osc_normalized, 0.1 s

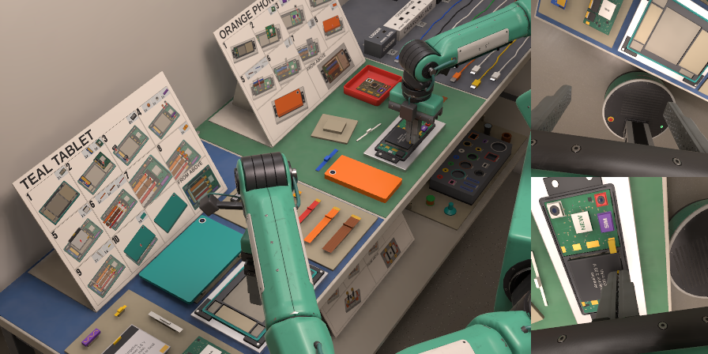R 403 -402 39, 1 0 -100, -96 27 -1, 1. L 512 246 227, 0 0 -100, 0 -100 0, 110. Base. Camera 137 1173 1318, 28 -70 -66, -94 -34 -4

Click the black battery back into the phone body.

[0.001, 0.000, 0.000, 0.007, 0.029, 0.000, 1.00, 0.000, 0.000, 0.000, 0.000, 0.000, 0.000, -1.00, 0.000, 0.000, 0.000]
